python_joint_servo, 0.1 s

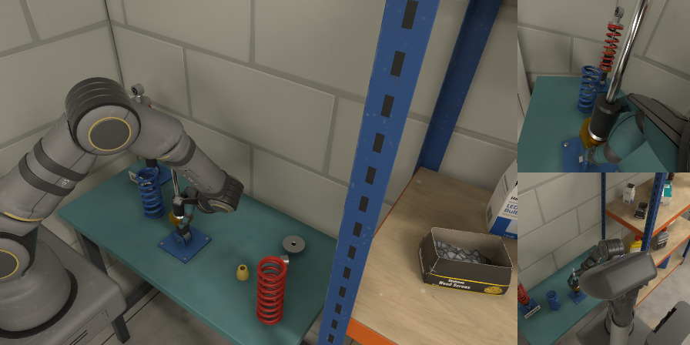R joints 34 40 10 109 49 57 -97, 413 -8 103, -34 38 -86, 71 70 3, 51, tips 10 8 104, 19 70 105, 3 72 105. Torso joints 520. Base. Camera -43 -564 785, 64 46 -62, 59 -81 1
arm.servo_j([0.594, 0.701, 0.183, 1.895, 0.863, 0.995, -1.693])
arm.gripper.move(0.051)
arm.move_thumb(0.010, 0.008, 0.104)
arm.move_index(0.019, 0.070, 0.105)
arm.move_middle(0.003, 0.072, 0.105)
torso.move(0.520)
base.move(0.000, 0.000, 0.000)

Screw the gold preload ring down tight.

arm.servo_j([0.662, 0.635, 0.213, 2.042, 1.046, 0.864, -1.734])
arm.gripper.move(0.037)
arm.move_thumb(0.016, 0.020, 0.104)
arm.move_index(0.017, 0.063, 0.105)
arm.move_middle(0.004, 0.067, 0.105)
